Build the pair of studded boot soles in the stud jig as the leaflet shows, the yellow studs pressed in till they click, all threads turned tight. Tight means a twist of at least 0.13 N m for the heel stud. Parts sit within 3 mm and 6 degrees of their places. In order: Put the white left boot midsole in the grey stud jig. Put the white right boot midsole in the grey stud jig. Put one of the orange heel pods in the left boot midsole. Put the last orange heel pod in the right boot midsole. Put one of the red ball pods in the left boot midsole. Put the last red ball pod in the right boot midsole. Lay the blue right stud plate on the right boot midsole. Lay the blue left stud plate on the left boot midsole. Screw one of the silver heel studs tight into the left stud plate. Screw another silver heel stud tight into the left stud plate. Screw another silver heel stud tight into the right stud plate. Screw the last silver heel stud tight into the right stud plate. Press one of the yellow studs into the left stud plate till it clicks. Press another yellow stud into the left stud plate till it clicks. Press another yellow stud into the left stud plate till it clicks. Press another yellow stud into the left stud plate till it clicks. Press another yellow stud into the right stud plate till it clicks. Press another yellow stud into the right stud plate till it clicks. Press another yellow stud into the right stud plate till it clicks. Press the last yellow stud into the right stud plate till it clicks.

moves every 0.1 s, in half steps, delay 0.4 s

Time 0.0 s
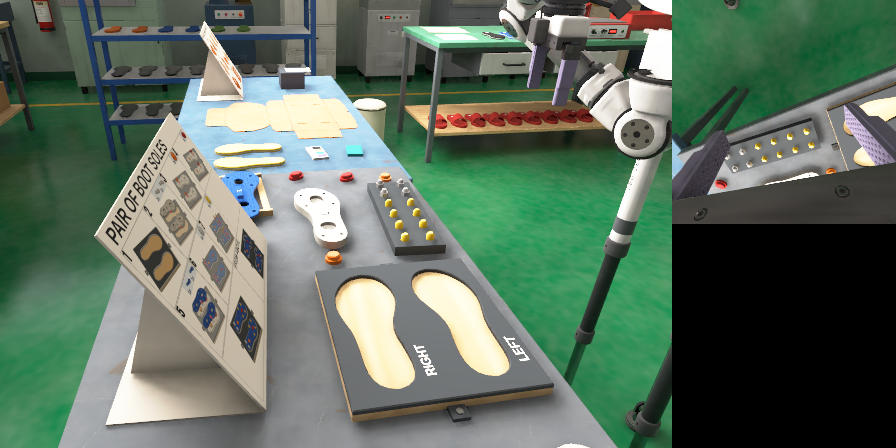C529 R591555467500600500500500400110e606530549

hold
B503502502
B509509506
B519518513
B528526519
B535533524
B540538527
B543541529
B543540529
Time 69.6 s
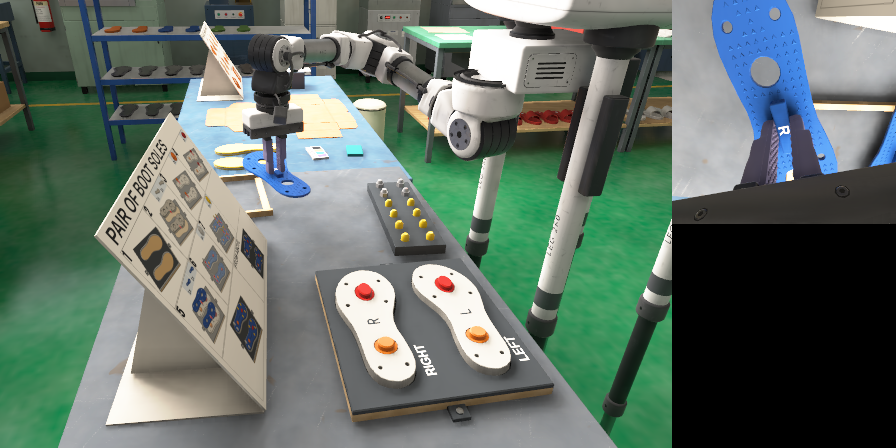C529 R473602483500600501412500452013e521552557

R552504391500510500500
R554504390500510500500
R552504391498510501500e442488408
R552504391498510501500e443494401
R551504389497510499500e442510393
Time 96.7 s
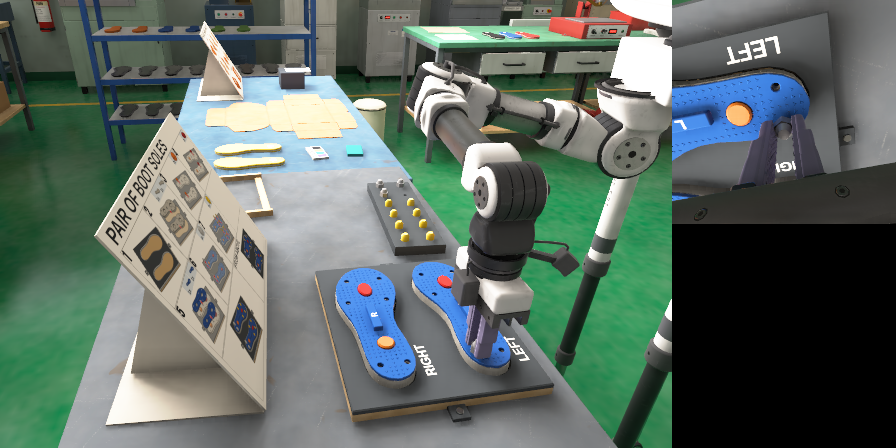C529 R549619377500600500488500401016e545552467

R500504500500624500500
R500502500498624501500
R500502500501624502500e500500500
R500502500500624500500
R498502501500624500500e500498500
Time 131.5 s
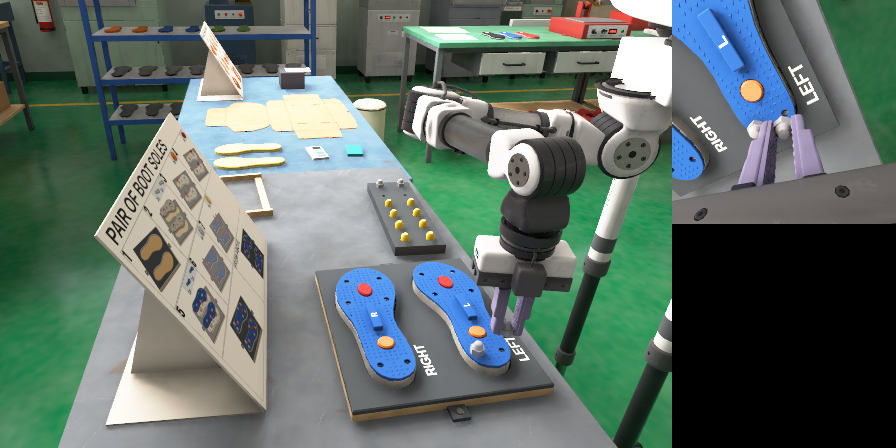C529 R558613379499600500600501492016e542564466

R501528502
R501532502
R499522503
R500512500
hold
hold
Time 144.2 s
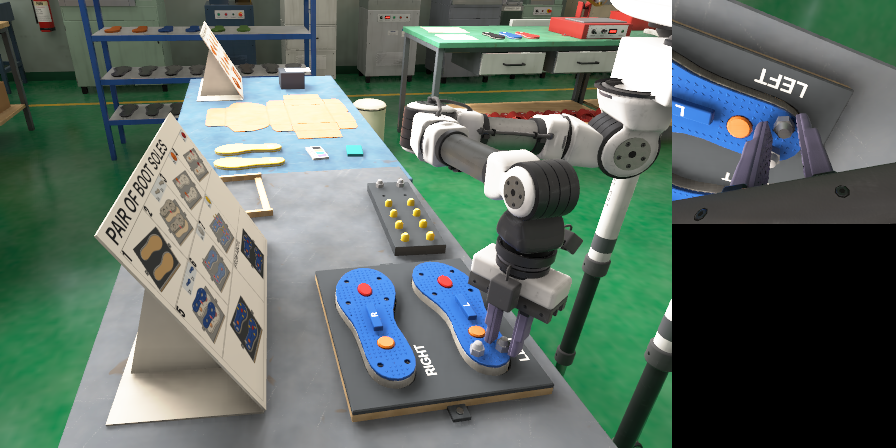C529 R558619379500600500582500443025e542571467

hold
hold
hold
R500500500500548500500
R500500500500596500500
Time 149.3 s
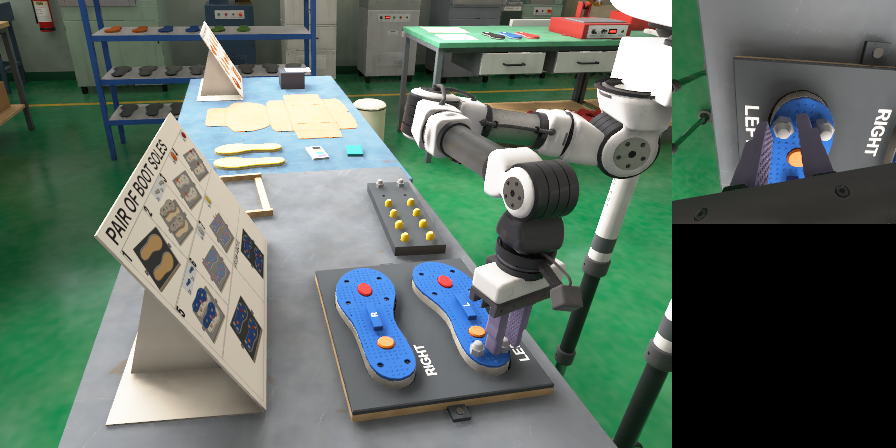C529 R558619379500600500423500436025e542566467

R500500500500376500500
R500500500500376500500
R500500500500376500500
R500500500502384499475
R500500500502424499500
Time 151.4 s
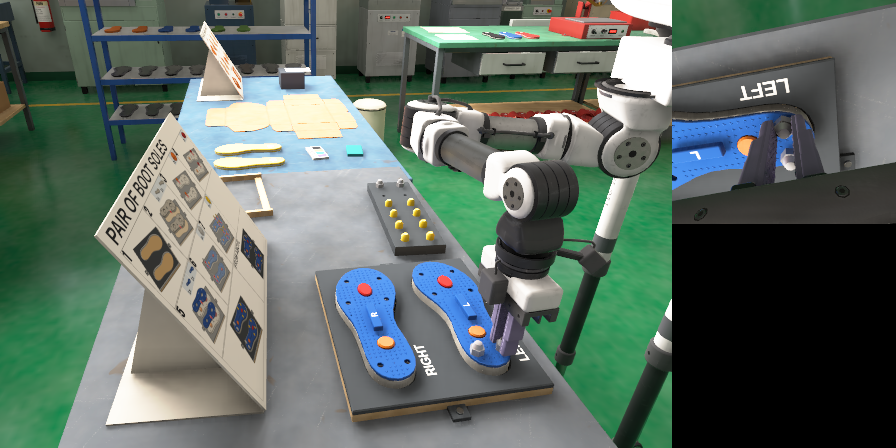C529 R558619379500600500502500400016e542568467

R500500500501624502500
R500500500501624502500
R500500500499624503500
R500500500501624502500e503484501
R498500501500624500500
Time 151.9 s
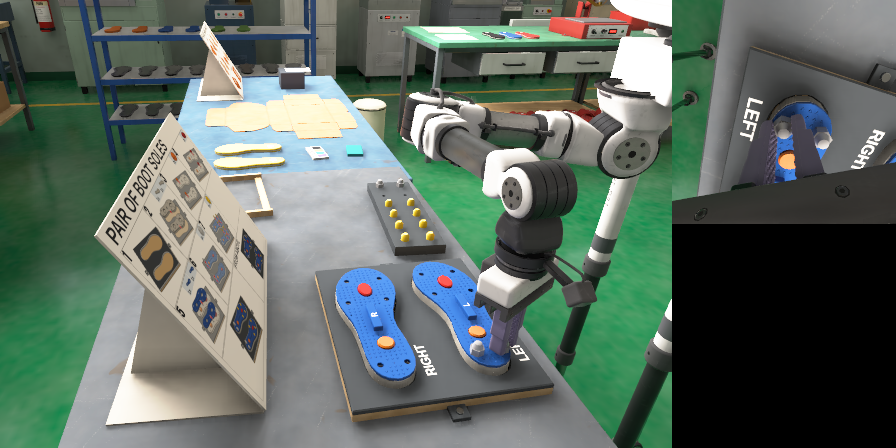C529 R558619379500600500412501452016e542565467

R497500499500624500500
R500500500501624502500
R498500501501624502500
R498500501501624502500e504478500
R498500501501624502500
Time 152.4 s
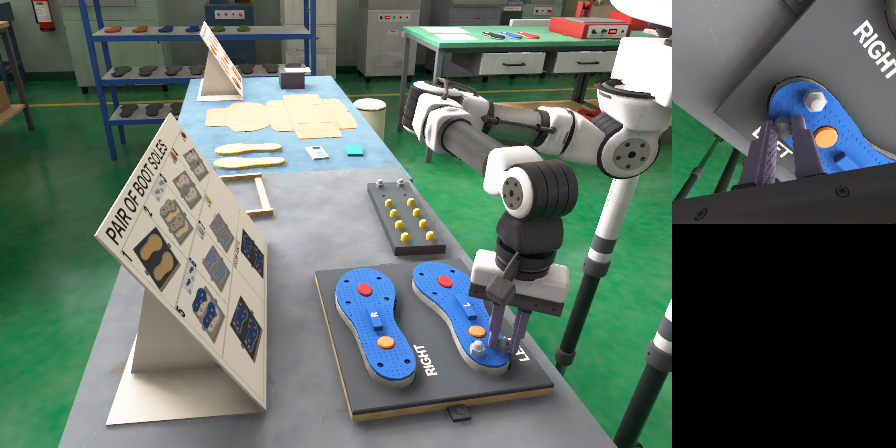C529 R558619379501600500424501565016e543560468

R497500499501624502500
R498500501501624502500
R498500501500624500500
R498500501500616500510
R498500501500576500509
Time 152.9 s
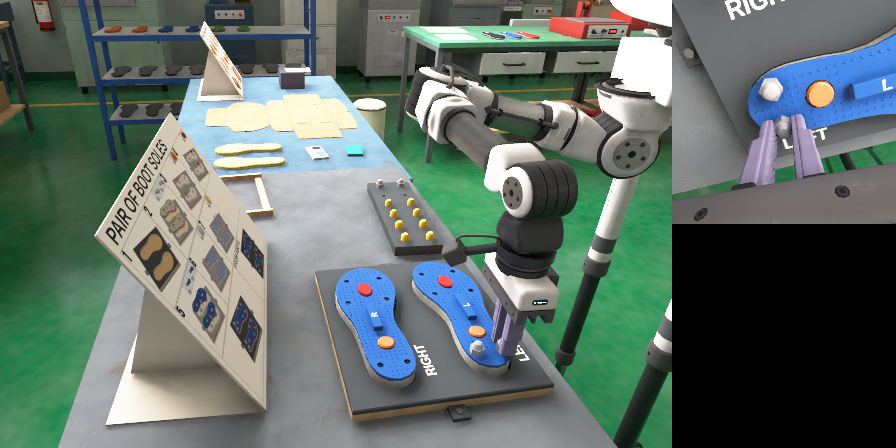C529 R558619379500600500511500599016e544554468

R500500500501532502500
Re499504498
R500500500500492500500
R500500500500452500500
R500500500502406499500
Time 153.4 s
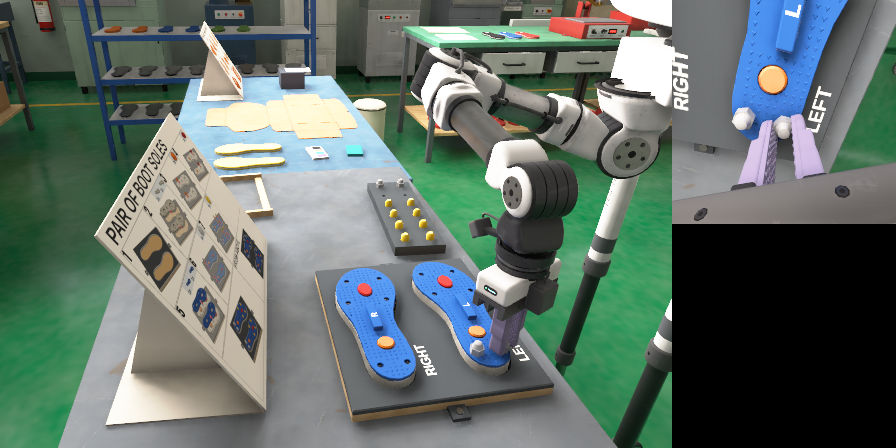C529 R558619379500600500584500554026e546548468

R500500500502380499500
R499500498500376500500
R500500500500376500500
R500500500500376500500
R500500500500376500500
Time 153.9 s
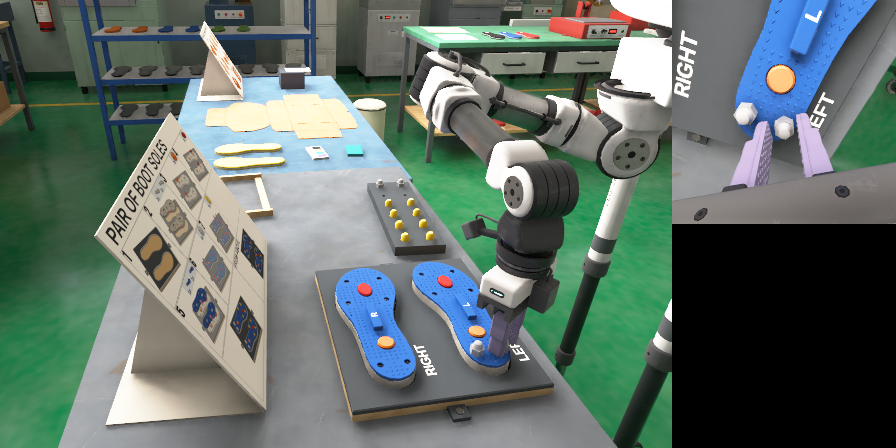C529 R558619379500600500554500584025e545552467

R500500500500376500500
R500502500502376499500e494530496
R500500500502376499500
R500500500500376500500
R500500500500376500500
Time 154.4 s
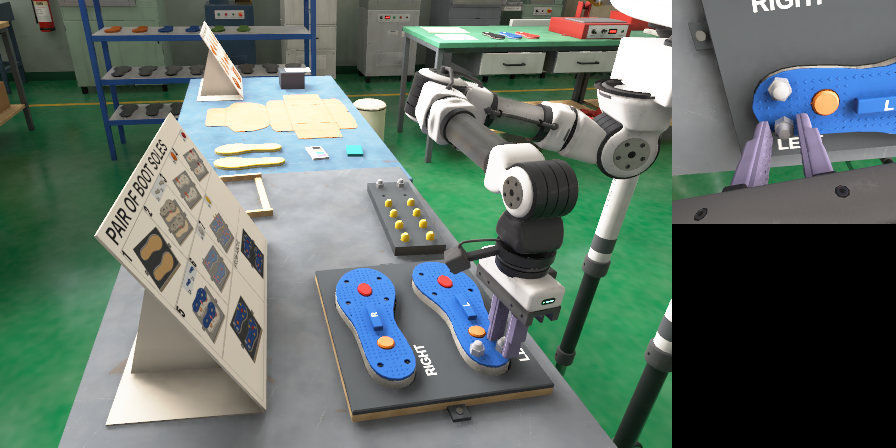C529 R558619379500600500441500581025e543558468

R500500500500376500500
R500500500500376500500
R500500500500376500500
R500500500502376499500
R500500500502376499500
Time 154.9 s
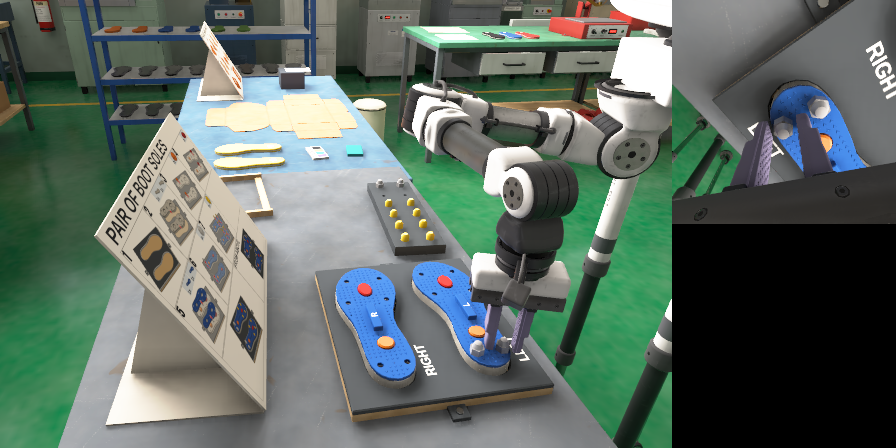C529 R558619379500600500401500485025e542564467

R500500500500376500500
R500500500499376498500
R500502500502376499500e498518496
R500502500502376499500
R500500500500376500500
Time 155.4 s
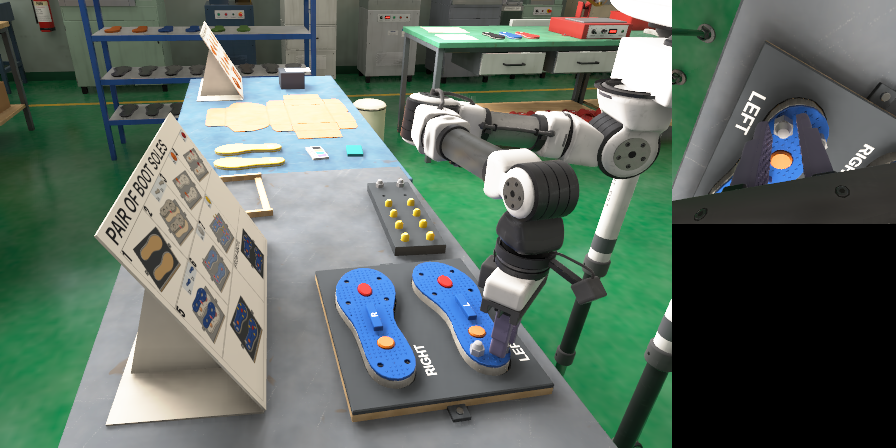C529 R558619379500600500458500409025e542568467

R500500500500376500500
R500500500500384500475
R500500500500424500500
hold
hold
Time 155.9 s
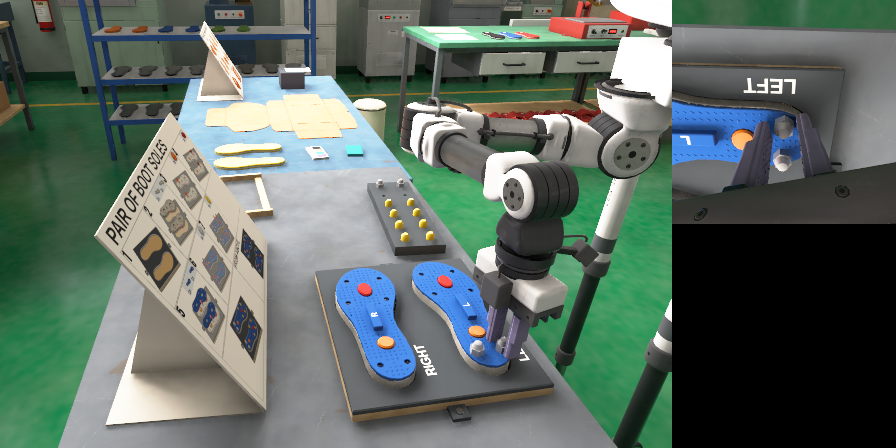C529 R558619379500600500569500428025e542571467

hold
R500500500502500499500
hold
hold
R500500500500546500500
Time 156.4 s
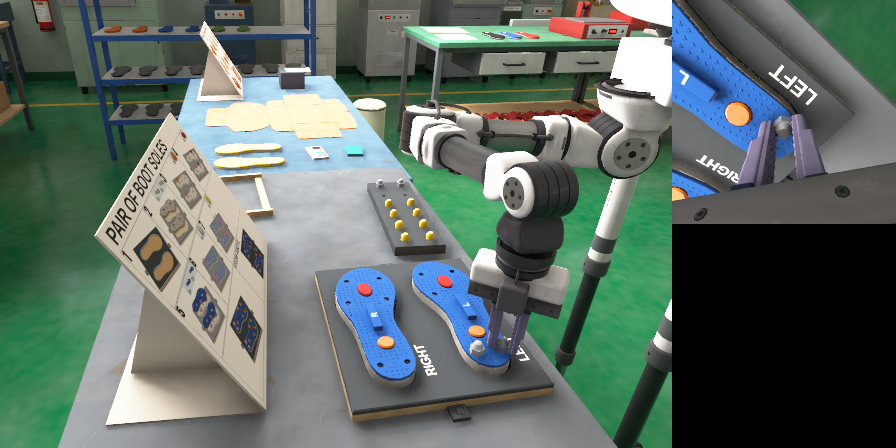C529 R558619379500600500589500454016e542572467

R500500500500594500500e500498500
R500500500500618500500
R500500500501618502500
R501500502501618502500
R500500500500618500500
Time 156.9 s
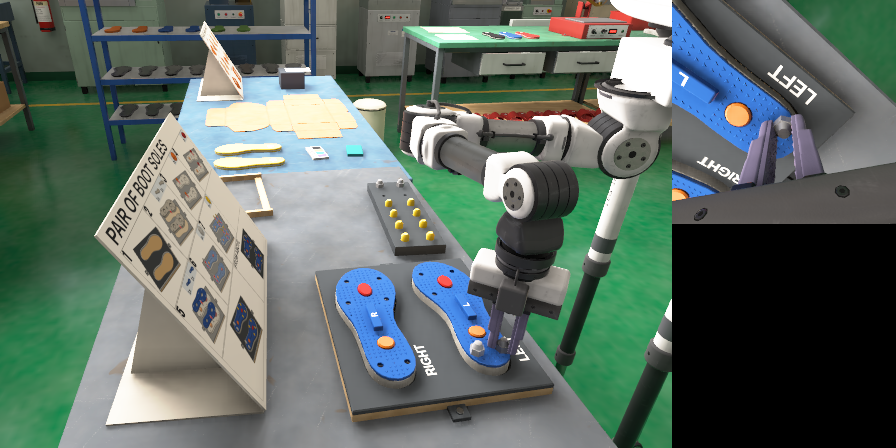C529 R558619379500600500571500430016e542571466

R500500500498620501500
R500500500500620500500e501492502
R500500500500618500500
R500500500500618500500
R500500500501620502500
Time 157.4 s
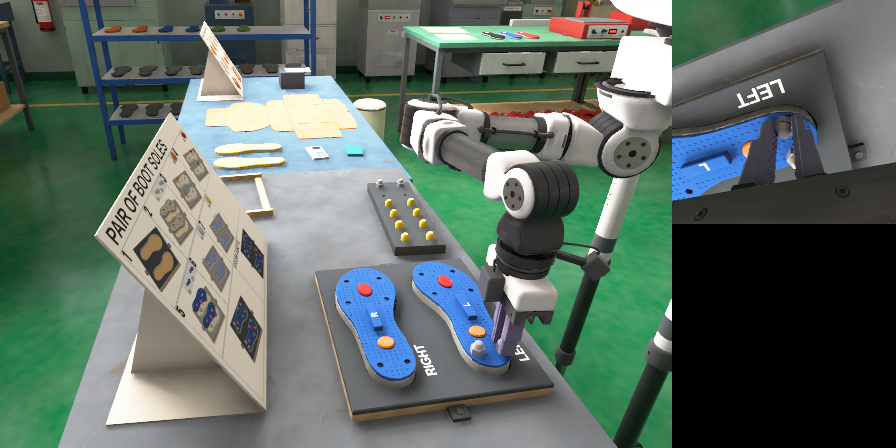C529 R558619379500600500475500403016e542568467

R500500500501620502500
R500500500501618502500e502488499
R500500500499618503500
R500500500499618503500
R498500501500620500500
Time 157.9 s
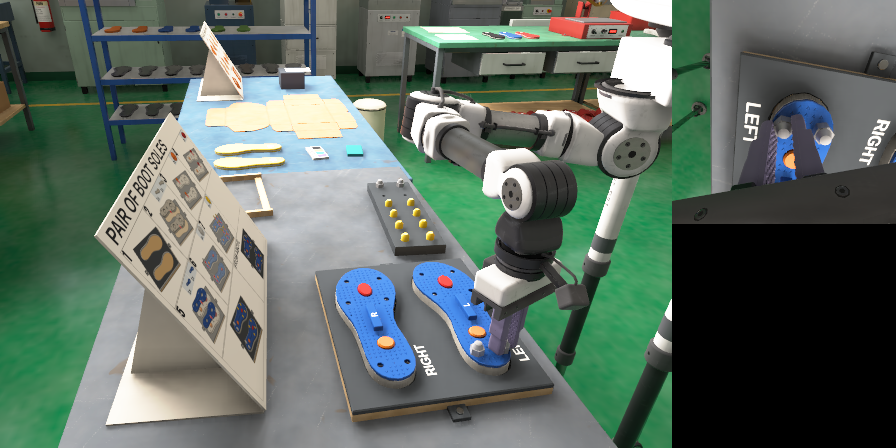C529 R558619379500600500404501473016e542564467

R498500501500620500500
R498500501501620502500
R497500499501618502500e504480498
R497500499501618502500
R498500501501620502500
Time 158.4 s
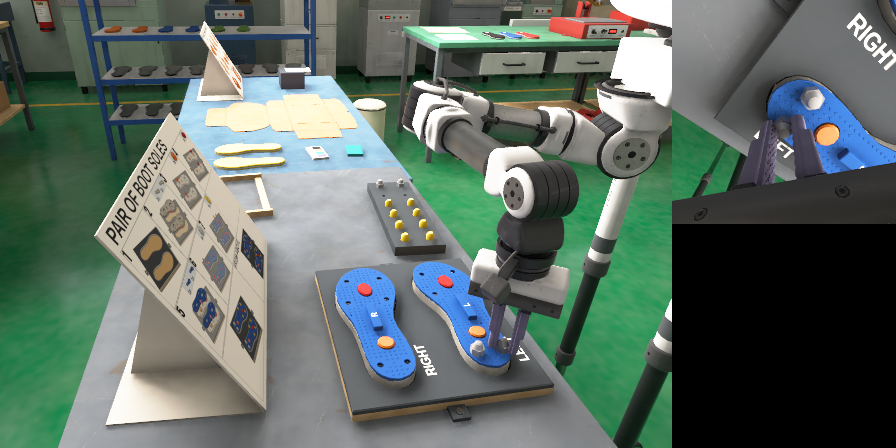C529 R558619379501600500422501562016e543560468

R498500501501620502500
R498500501500620500500
R498500501500614500500e506478499
R498500501500578500500
hold
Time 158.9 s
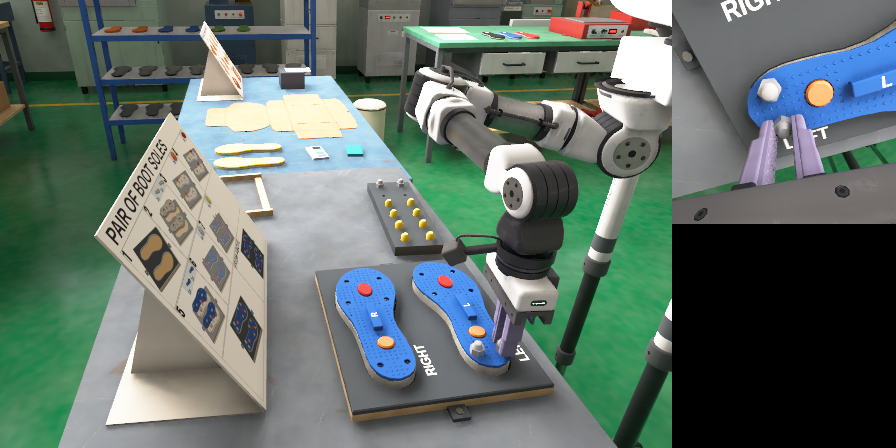C529 R558619379500600500524500597016e544554468

hold
hold
R500500500500502500510
hold
hold
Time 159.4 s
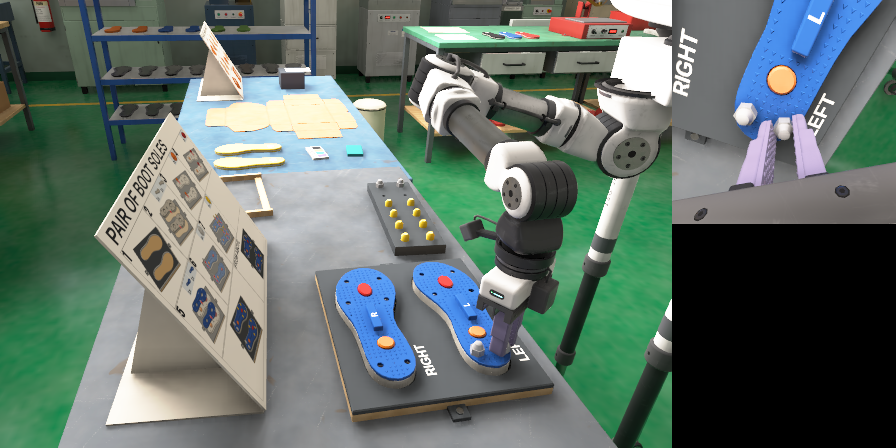C529 R558619379500600500570500571018e545551468

hold
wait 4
R500476500
R501452506500496500500
R497442535500478500500
R492454571500458500500
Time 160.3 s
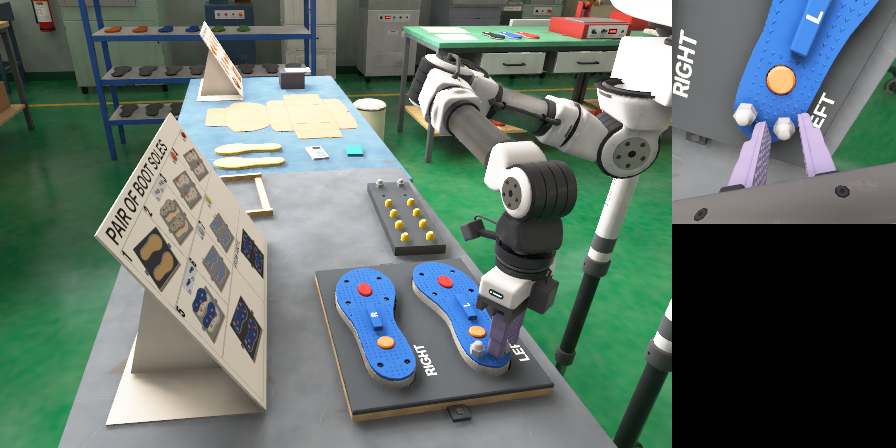C529 R558619379500600500570500571028e545551468

R486474600500442500500
R486492615502432499500e511522615
R486500620502428499500e516534617
R485502621502428499500e524538619
R485500621500428500500e535538619
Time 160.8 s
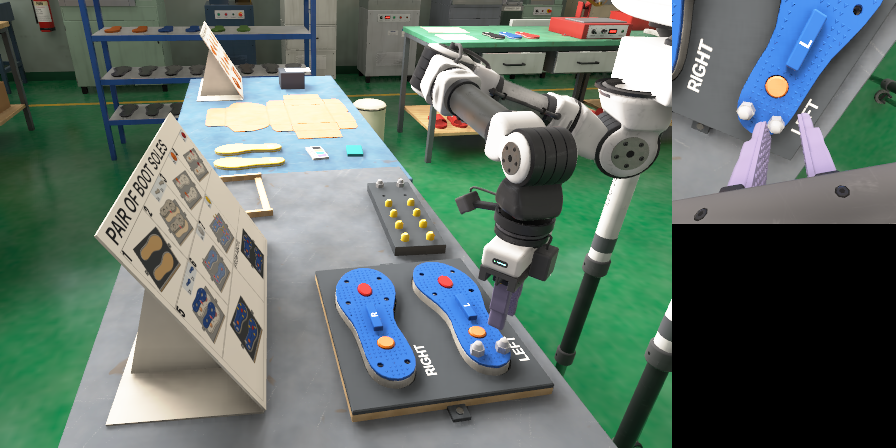C529 R557608391500600499550501586028e547548481

R486502620502428499500e542540615
R486502620502428499500e551542611
R486502620502428499500e559542605
R485500621502428499500e573528605
R485500621502428499500e584510597
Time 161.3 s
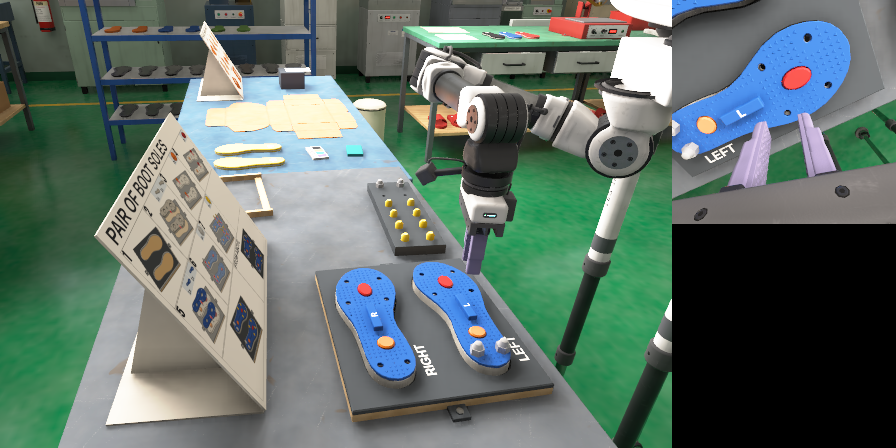C529 R553608418500600499496501600028e554557511

R486500620502428499500e595498592
R486500618500428500503e599500581
R486500618500428500500e601500571
R486500620502428499500e602502564
R486500620502428499500e600494552
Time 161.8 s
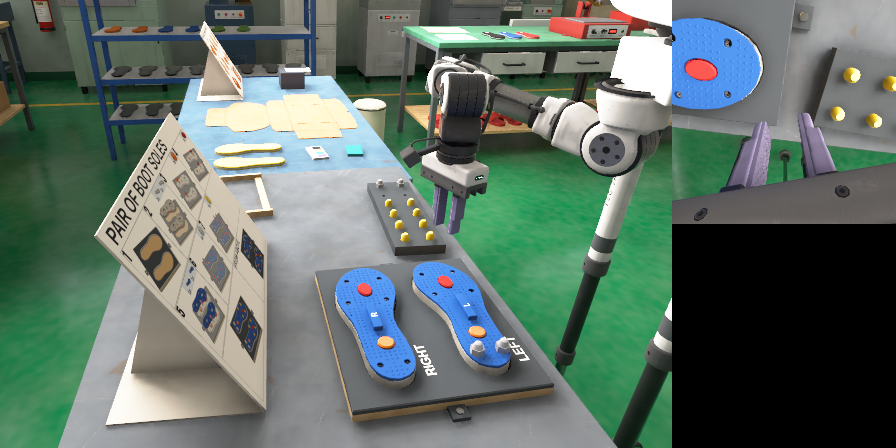C529 R549608449500600500437500578028e573563538

R486500620502428499500e596498543
R486500620500428500500e591494532
R486500620500428500500e583498525
R484500619500428500500e574502520
R486502618502428499500e564496514
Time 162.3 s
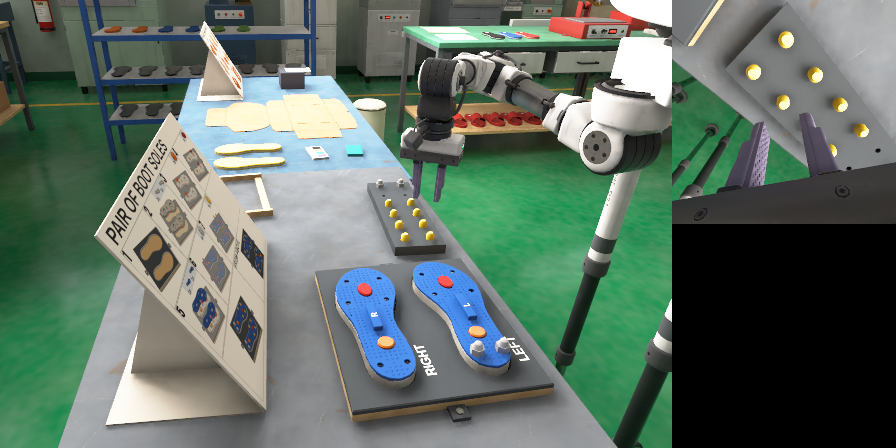C529 R545608482500600500402500520031e599563553

R486512613502430499500e557504513
R489522603500436500500e542518509
R492538571500456500500
R496544538502476499500
R497532512
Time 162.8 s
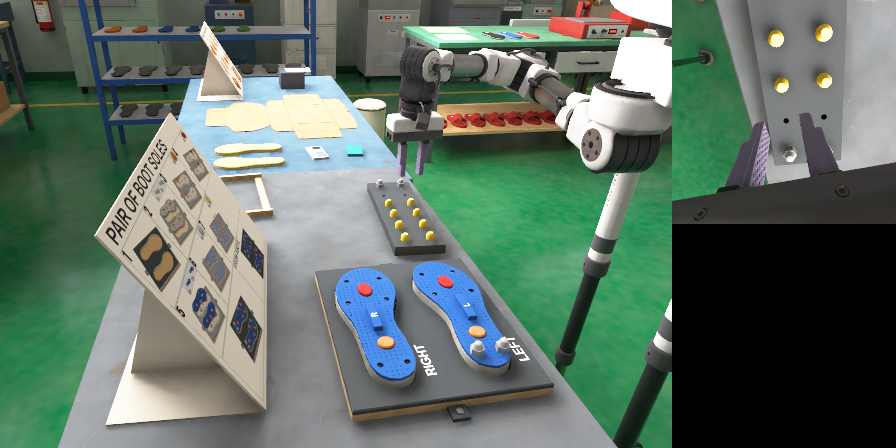C529 R542609509500600500407500465031e617563558

hold
hold
hold
R499512498
R499524498
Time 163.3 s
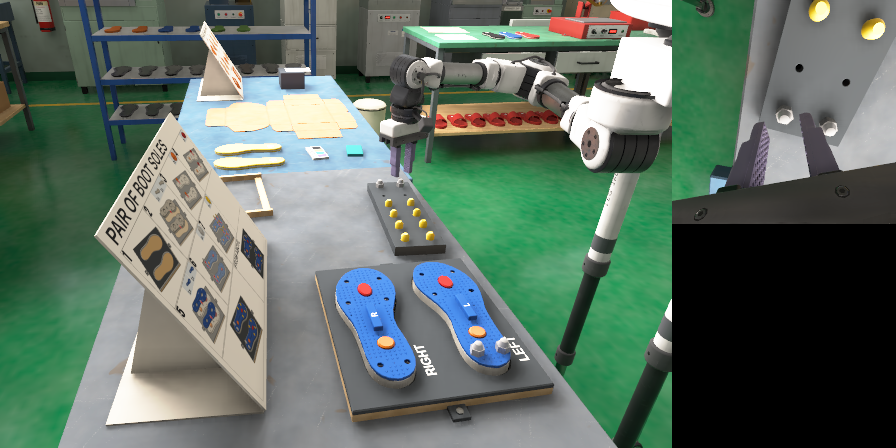C529 R540617522501600500420500440031e621568559

R499530498
R499526498
R502516499
hold
R500502500
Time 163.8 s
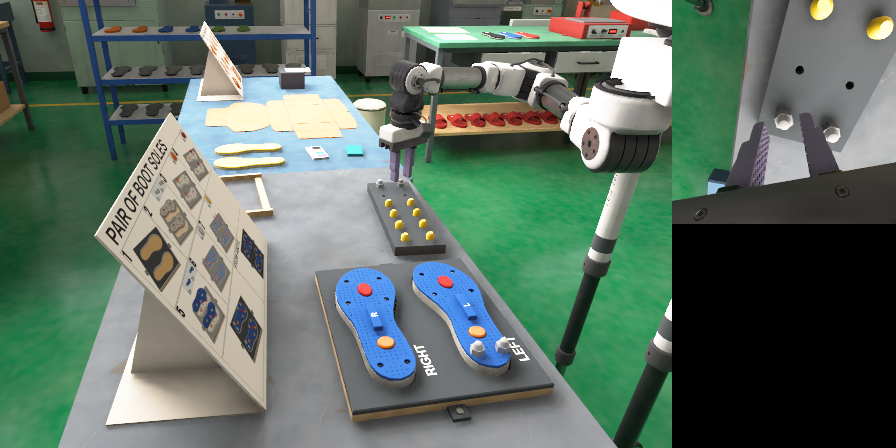C529 R540621522500600500420501441031e621570560

R500500500500500500469
R500500500
hold
hold
hold
hold
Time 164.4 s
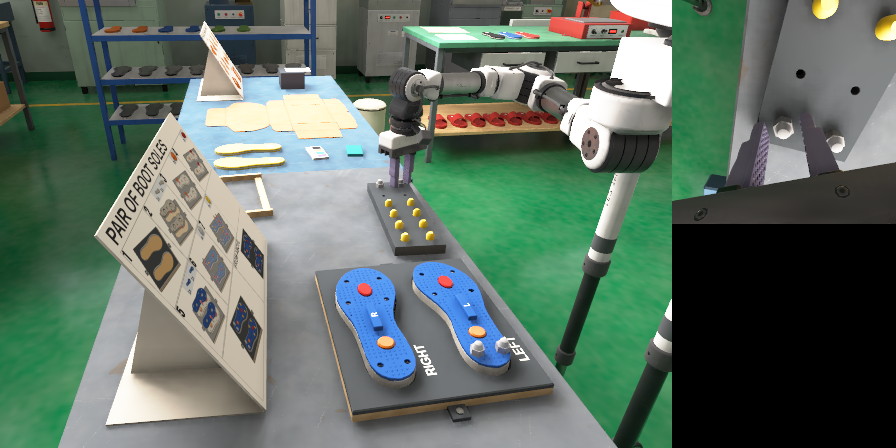C529 R540623522500600500420500441031e621571560

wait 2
R500476500
R498450496500498500500
R498426481500492500500
R496418460498484501500
R491440427500472500500
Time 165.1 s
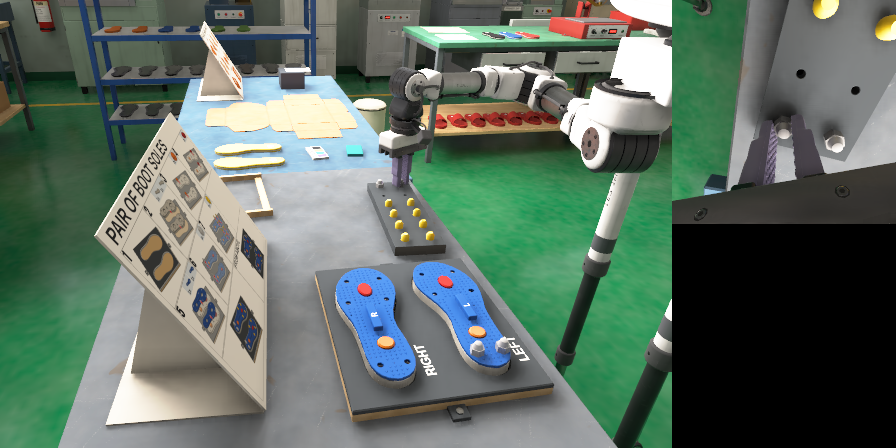C529 R540623522500600500420501441016e621571560

R487470400500462500500
R487494384500454500500
R488500382500454500500
R488500382500454500500
R488500382499454498500
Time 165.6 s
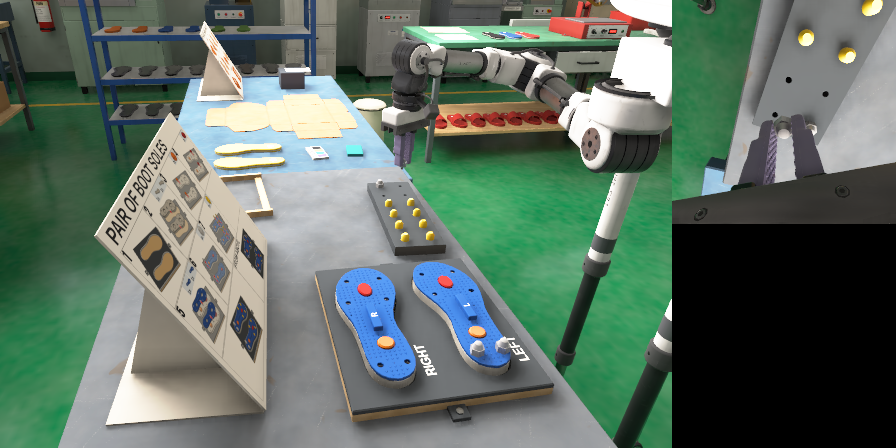C529 R539606511500600500429500430016e612562557

R488500382497452499500
R488500382498454501500
R487500384498454501500
R487500384500454500500
R486500383500454500500
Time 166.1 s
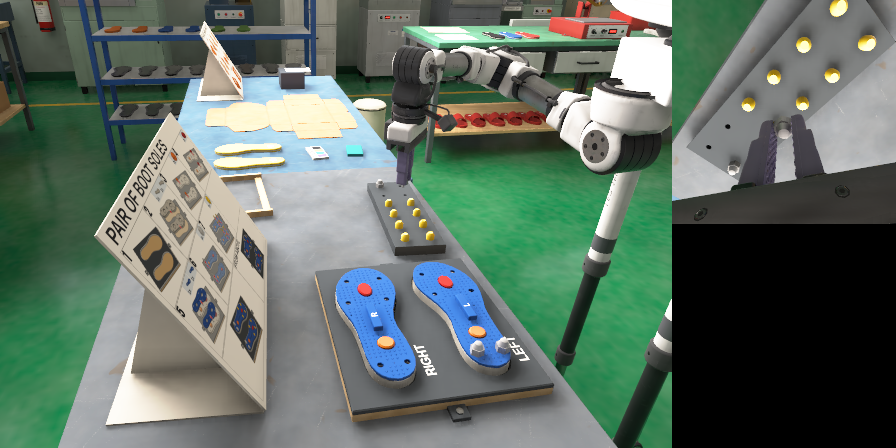C529 R536606481501600501463501407016e590561548

R488500382498454501500
R488500382498454501500
R488500384498454501500
R488500382500454500500
R488500382500454500500
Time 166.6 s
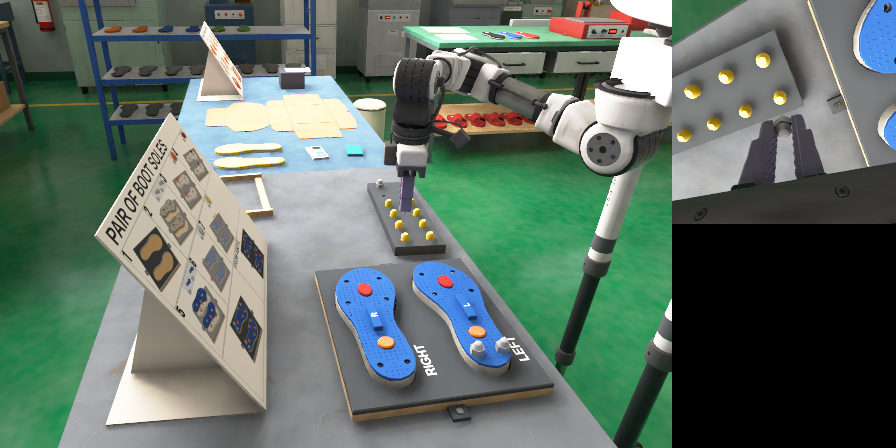C529 R533606451500600501503501400016e567559530

R488500382500454500500
R487500384498454501500
R487500384498454501500
R488500384498454501500
R488500382498454501500
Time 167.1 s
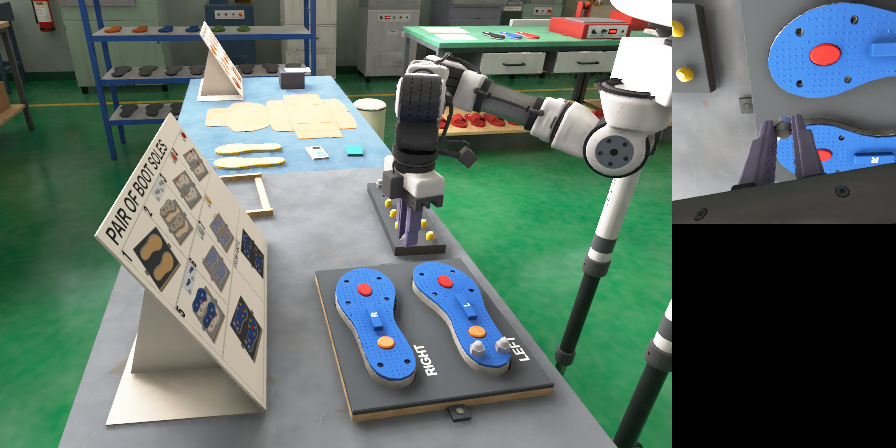C529 R530606421500600501543500410016e550559504

R488500382498454501500
R487508389498456501500
R489520399498460501500
R490534429498472501500
R494540461499484503500
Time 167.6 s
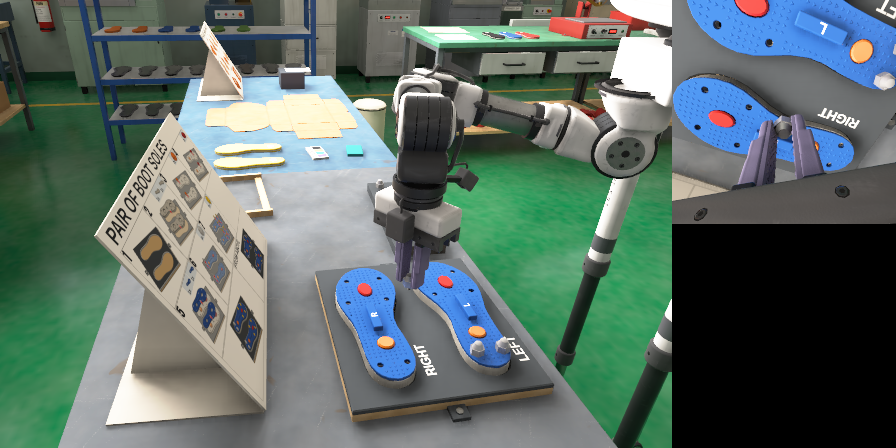C529 R527606388501600500578500438016e543560476

R496530487
R499512498500498500500
hold
hold
R498514501
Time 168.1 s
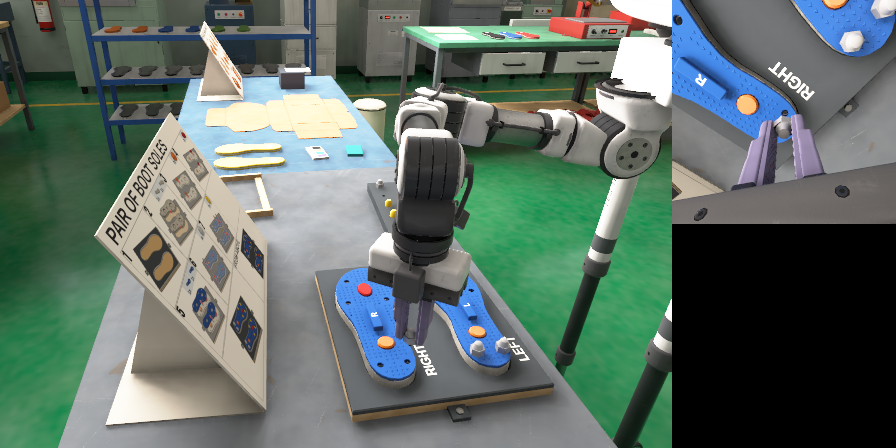C529 R525613372500600500590500456016e543564460

R498528501
R498532501
R498524501
R498514501
hold
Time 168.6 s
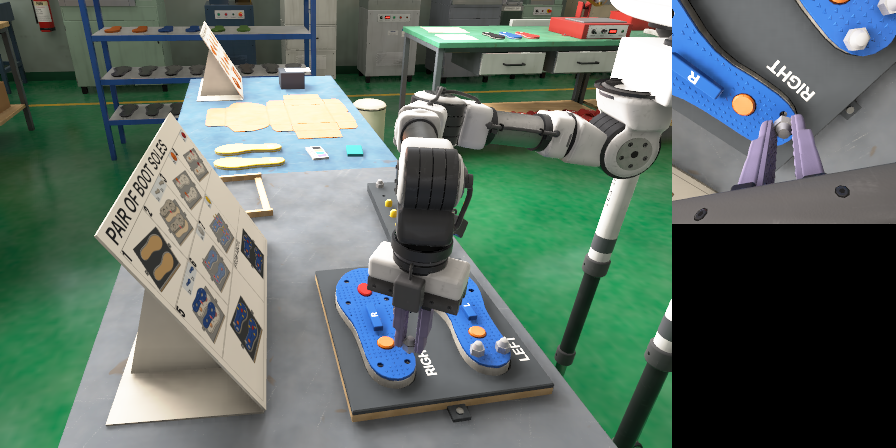C529 R525615373500600500590500456016e543565460

hold
R500506500500548500500
R500506500500596500500
R500506500500622500500
R500506500500624500500
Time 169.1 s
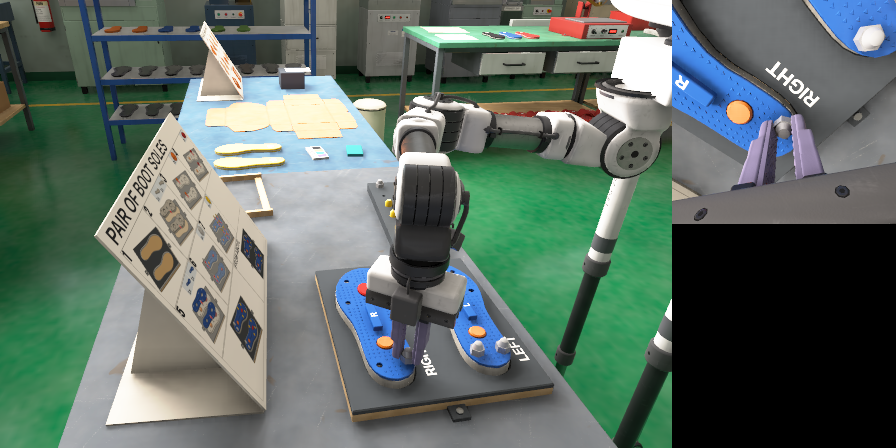C529 R525618373500600500590500456016e543567460

R500506500500626500500
R500506500500626500500
R500506500500624500500
R500504500500624500500
R500504500500626500500
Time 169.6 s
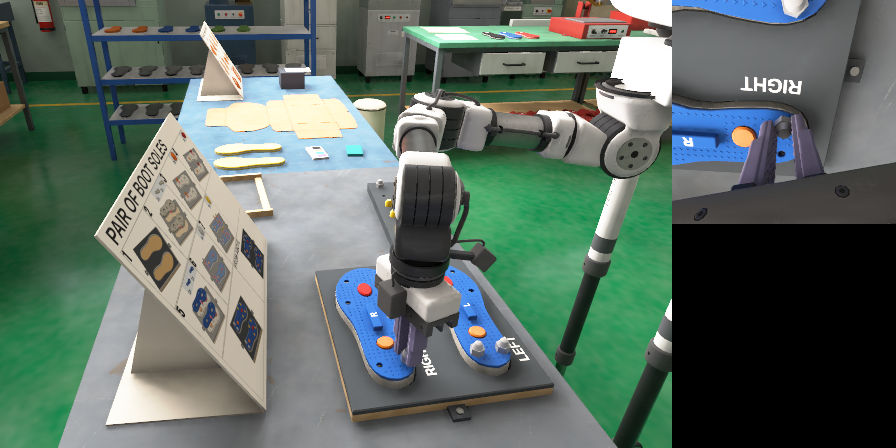C529 R525618373500600500516500401016e543565460

R500504500500626500500
R500504500501624502500e501496502
R500504500501624502500
R500504500500624500500
R500504500500626500500
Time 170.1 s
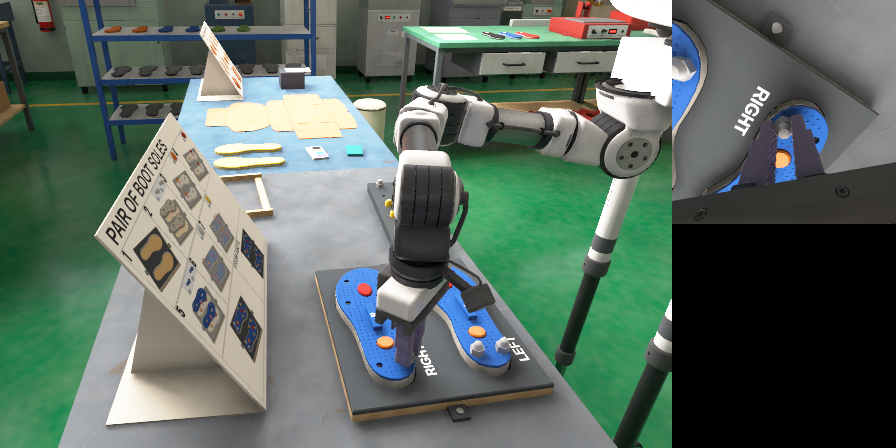C529 R525619373500600500420500440016e543562461

R500504500500626500500
R500502500500624500500
R500502500500624500500
R500502500500626500500
R500502500500624500500
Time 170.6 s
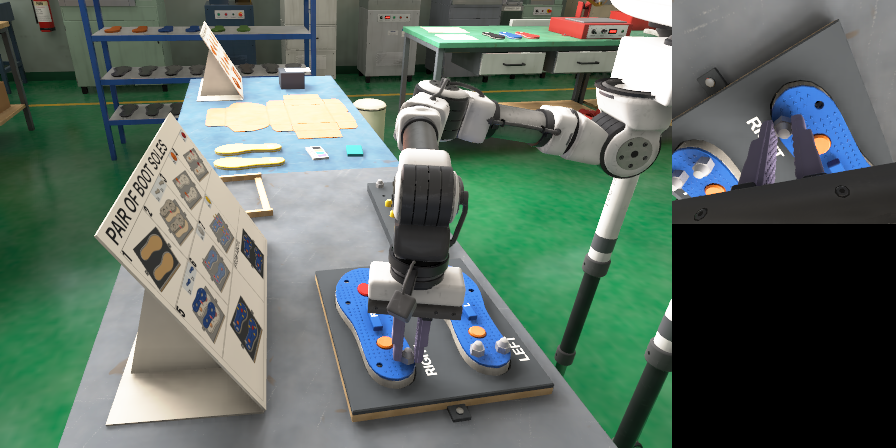C529 R525619373500600500410500543016e544559461

R500502500500624500500
R500502500500624500500
R500500500500624500500
R500500500500622500500
R499500498500622500500
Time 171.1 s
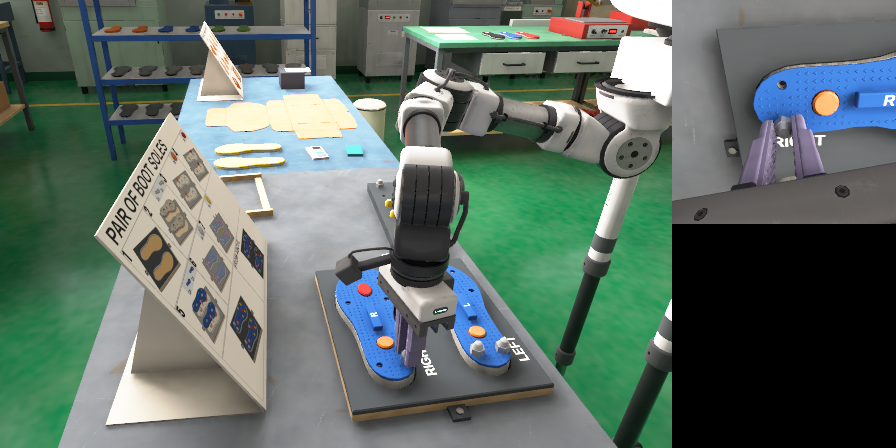C529 R525619373500600499485501599016e545555461

R499500498500624500500
R500500500500616500510
R500500500500576500509
hold
hold
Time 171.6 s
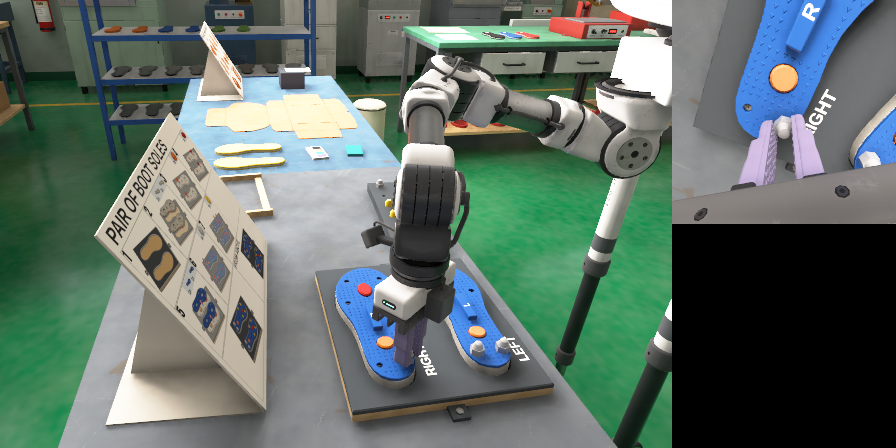C529 R525619373500600500587500550016e547549459

hold
R500500500500500500500
R500500500500492500500
R500500500500452500500
R500500500500406500500
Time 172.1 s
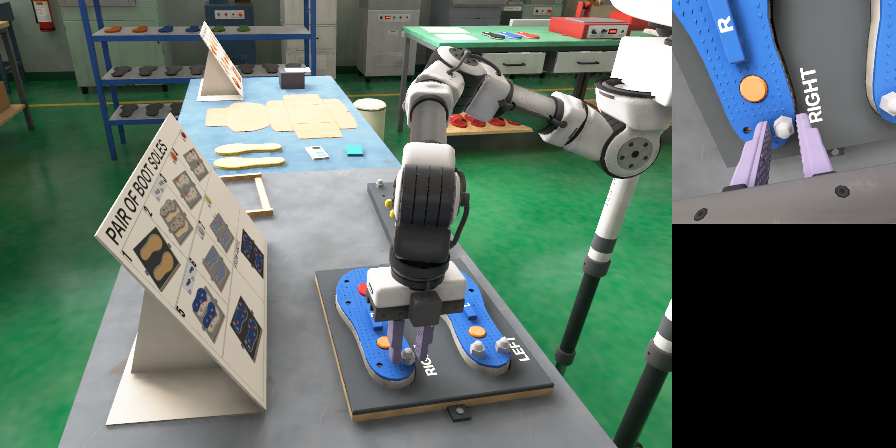C529 R525619373500600500598500519025e547547459

R500500500500382500500
R500500500500376500500
R500500500500376500500
R500500500500376500500
R500500500500376500500
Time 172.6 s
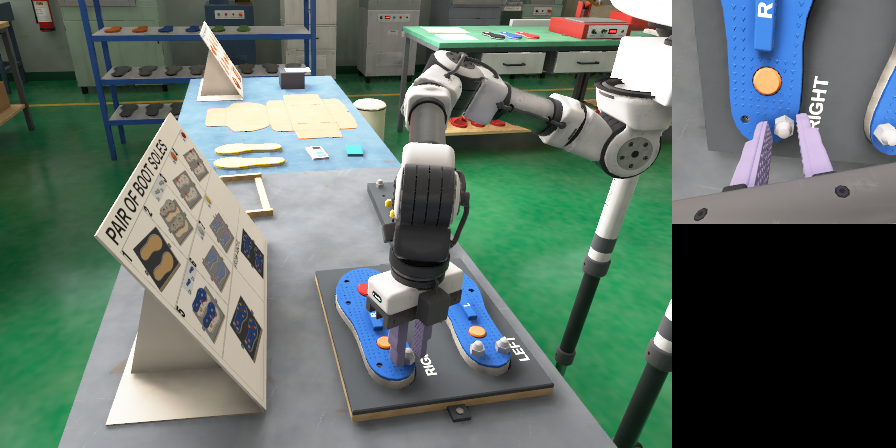C529 R525619373500600500575500566025e546550460

R499502503500376500500
R500500500500376500500
R500500500500376500500
R500500500500376500500
R500500500500376500500
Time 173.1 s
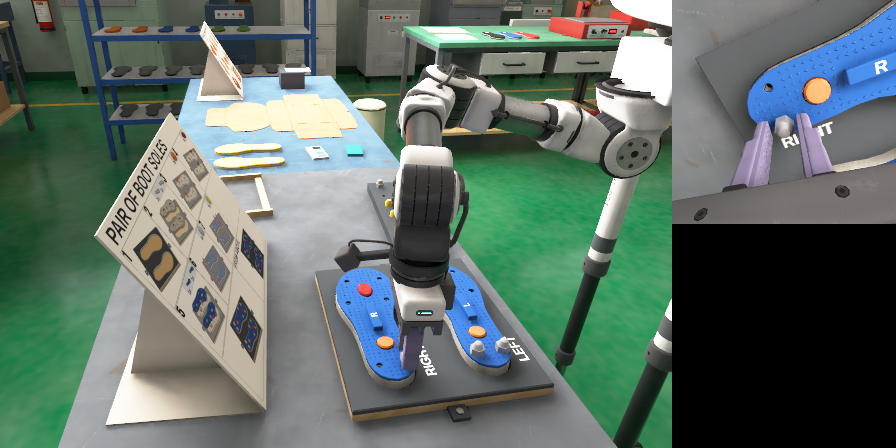C529 R525619373500600500465500594025e545555461

R500500500500376500500
R500500500500376500500
R500500500500376500500
R500500500500376500500
R500500500500376500500
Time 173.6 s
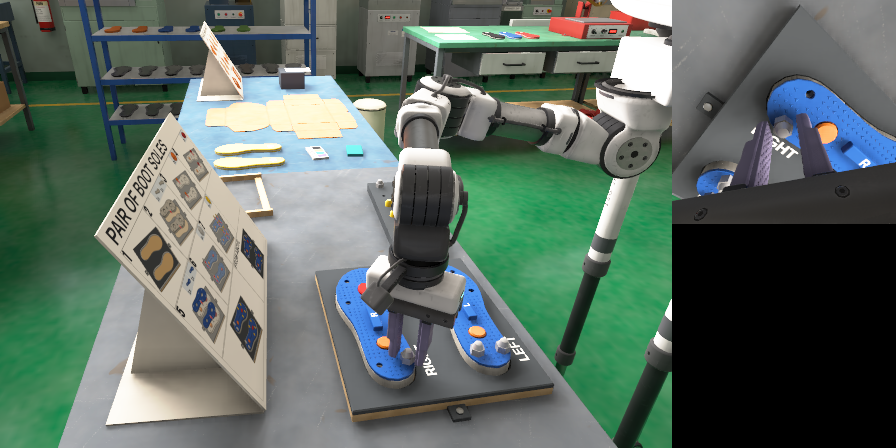C529 R525619373500600500403500523025e544560461

R500500500500376500500
R500500500500376500500
R500500500500376500500
R500500500500376500500
R500500500500376500500
